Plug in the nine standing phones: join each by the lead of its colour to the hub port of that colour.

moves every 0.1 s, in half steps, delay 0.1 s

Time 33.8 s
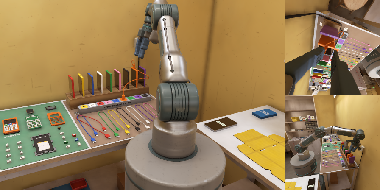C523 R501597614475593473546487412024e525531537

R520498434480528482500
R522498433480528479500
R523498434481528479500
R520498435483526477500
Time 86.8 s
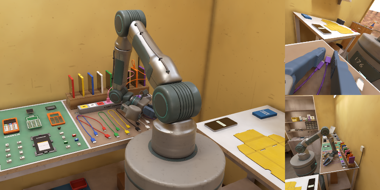C523 R532649534586531459459495409022e491539533

hold
hold
hold
hold
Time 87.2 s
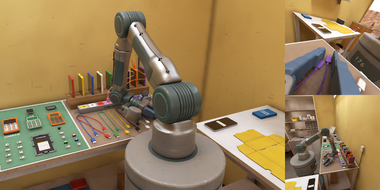C523 R532650534586531459459495409022e491540533

hold
hold
R499502498501500502478
hold
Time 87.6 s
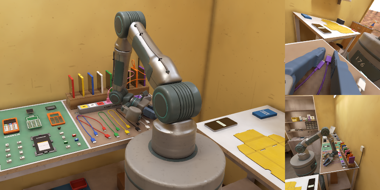C523 R532650534586531459459495409022e491540533

hold
hold
hold
hold
hold
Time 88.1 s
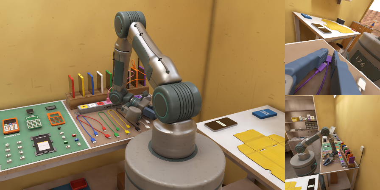C523 R532650534586531459459495409014e491540533

hold
R499494498
R499486498
R498474501501502504500
R499468502504504507500
R494468510510510514500
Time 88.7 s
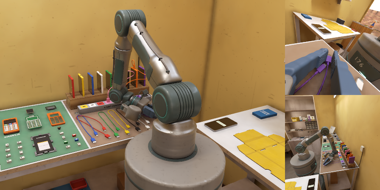C523 R531647534585533459458495409014e492536531

R492474515515514521500
R488478521518516526500
R487480521519516529500
R486482522518516529500
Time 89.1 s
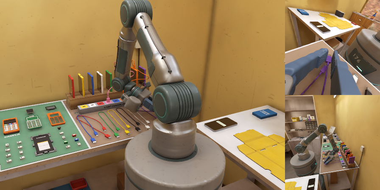C523 R529642538575549456450497413014e500525526

R486482521519516528500
R486482524520516528500
R486480523520514528500
R487480523519514526500
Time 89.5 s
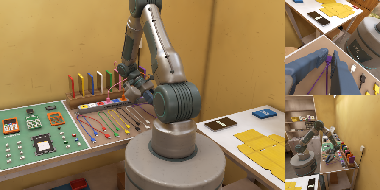C523 R526639543558568456441498419014e508515520

R486480522520512525500
R485482523519512523500
R484482525520512525500
R481484531520512525500
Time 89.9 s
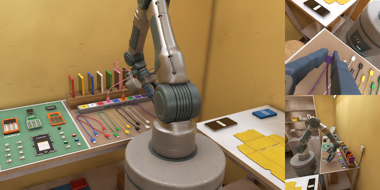C523 R523635548542582462435498424014e514508513

R478486537523512528500
R474492544525514529500
R471496548524514529500
R469496552525514529500
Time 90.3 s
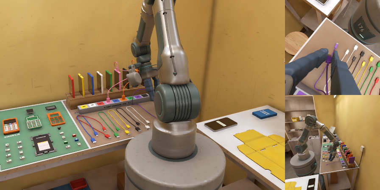C523 R518634556522594473429496430014e519504509

R469496554526512528500
R472494553528512526500
R470494554527512524500
R471494554527512521500
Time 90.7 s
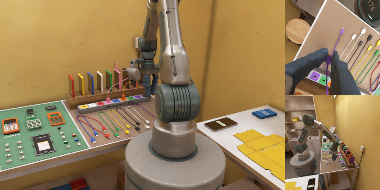C523 R512633568502599489423494436014e523503507

R471496554526510519500
R473496553526510518500
R472496552525510517500
R474500551524510515500
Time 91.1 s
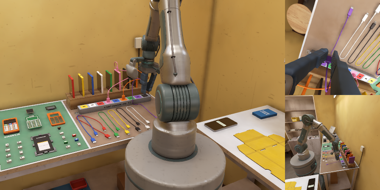C523 R506633579489599507419495441014e524503507

R476510547521510512500
R480520540518510510500
R483526532514510507500
R489522521511508505500
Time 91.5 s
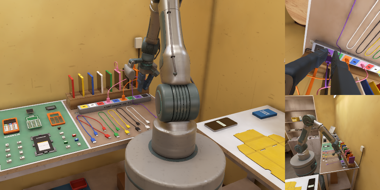C523 R501635588482596521416496446014e523505510

R493516512507504504500
R497506505
hold
hold
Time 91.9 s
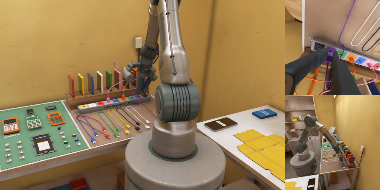C523 R500639591481595525414496448014e523506512

hold
hold
hold
hold
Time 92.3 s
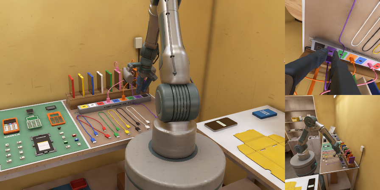C523 R500639591481595525414496448014e523506512

hold
hold
hold
hold
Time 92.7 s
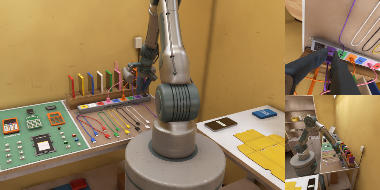C523 R500639591481595525414496448014e523506512

hold
hold
hold
hold
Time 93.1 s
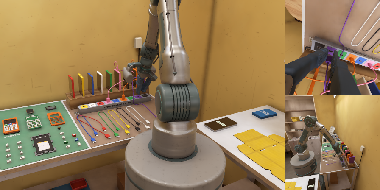C523 R500639591481595525414496448014e523506512

hold
hold
hold
hold
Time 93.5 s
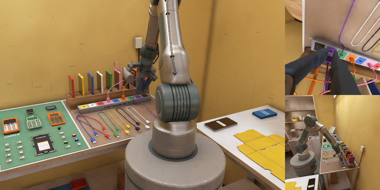C523 R500639591481595525414496448014e523506512

R498500499501502498500
R495508501502504497500
R492518502501506494500
R495522501
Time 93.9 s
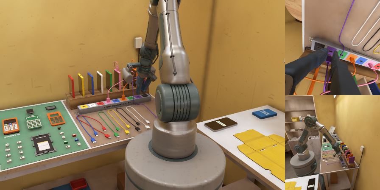C523 R499640591483595526413498450014e521507513

R498518499501502498500
R501512498
R501508498
R501508498
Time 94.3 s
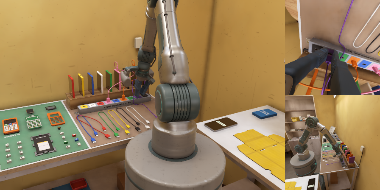C523 R499644592485595526413499451014e520509515

R501508498
hold
hold
hold
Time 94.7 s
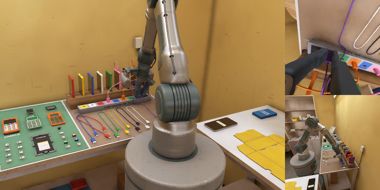C523 R499645592485595527413500451014e520509516

hold
hold
hold
hold
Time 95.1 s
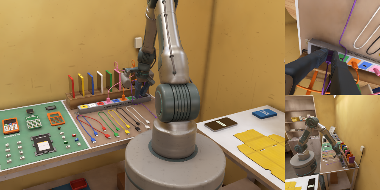C523 R499645592485595527413499451014e520509516

hold
R501506498
R501508498
R501512498
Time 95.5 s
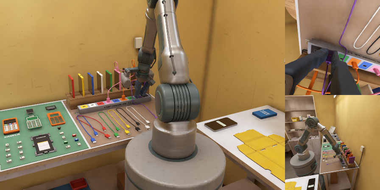C523 R499645592484595527413500451014e520509516

R501516498
R501518498
hold
R501510498
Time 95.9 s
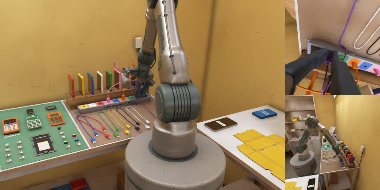C523 R499645592484595527413500451014e520510516

R501502498
R501500498
hold
hold
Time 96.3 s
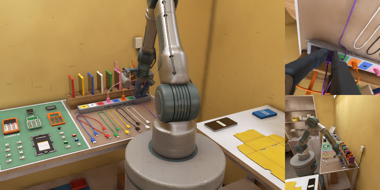C523 R499645592485595526413499451014e520509516

hold
R501498498500500500510
R501498498500500500509
hold
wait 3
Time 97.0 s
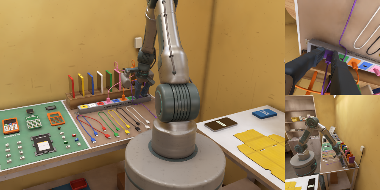C523 R499645592485595526413499451023e520509516

R499494502500502500500
R494488506500504504500
R491484511499506506500
R491486513498506508500
R494490511499504506500
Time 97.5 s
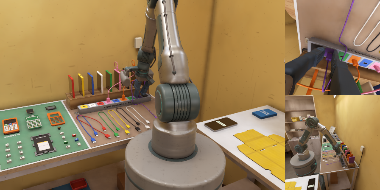C523 R498643593483595526411497454023e520509516

R497494505
hold
hold
hold
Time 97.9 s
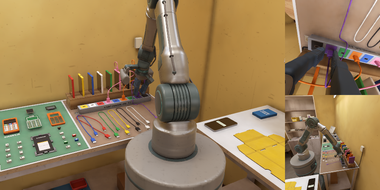C523 R497643595481595526411495455023e520509516

R501498498500500500477
hold
hold
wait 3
R501498498
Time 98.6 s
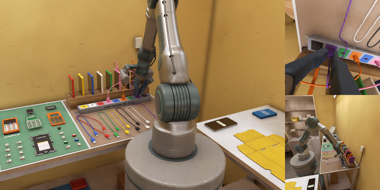C523 R497643595481595526411495455014e520510516

R501504498504500502500
R502512496505500503500
R502518496
R501526498
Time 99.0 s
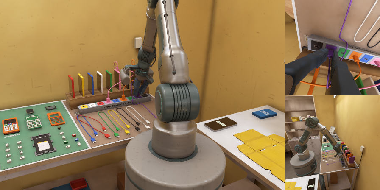C523 R497643595480594529411495455014e521509516

R501526498
hold
R500508496
R500500496
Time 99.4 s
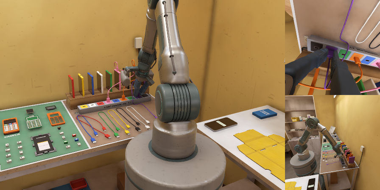C523 R497644595480594529411495455014e521510517

R500498496
hold
hold
R500498496500500500510
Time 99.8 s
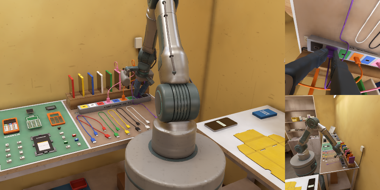C523 R497644595480594529411495455014e521510517

R500498496500500500507
hold
hold
R504492493
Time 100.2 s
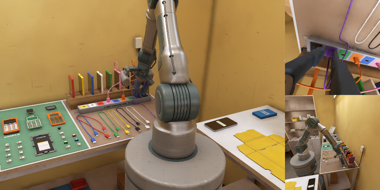C523 R497644594480594529411495455021e521510516

R507484481
R513476469
R516472463
R515476470
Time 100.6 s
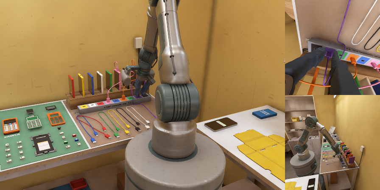C523 R499641590480594529411495455021e522506512

hold
R503496495
hold
hold
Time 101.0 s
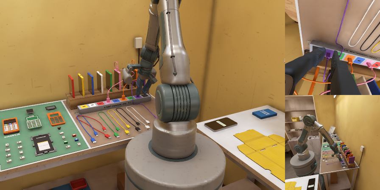C523 R500639588480594529411495455021e523505510

R504498493497500501503
R506498487493498501500
R511498478489496499500
R514498471485494499500
